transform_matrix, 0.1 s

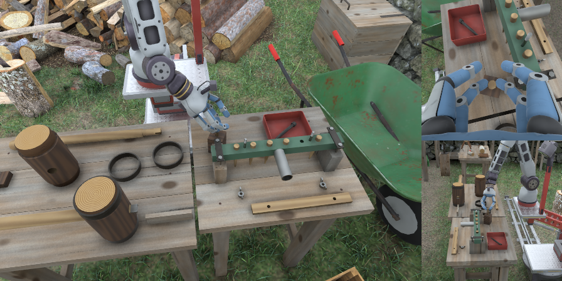R 644 223 143, 14 63 -76, 98 -21 0, 31, tips 19 -23 147, 18 24 146, -18 14 148, -18 -14 148. Base. Camera 1194 147 739, -63 5 -78, 11 99 -3
matrix: 0.155 0.979 0.135 0.644 0.746 -0.206 0.634 0.223 0.648 0.002 -0.762 0.143; gripper: 0.031; thumb: 0.019 -0.023 0.147; index: 0.018 0.024 0.146; middle: -0.018 0.014 0.148; ring: -0.018 -0.014 0.148
base: 0.000 0.000 0.000

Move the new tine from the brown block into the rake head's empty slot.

matrix: 0.156 0.979 0.135 0.644 0.746 -0.206 0.634 0.223 0.648 0.002 -0.762 0.174; gripper: 0.030; index: 0.018 0.023 0.146; middle: -0.018 0.008 0.146; ring: -0.018 -0.008 0.146
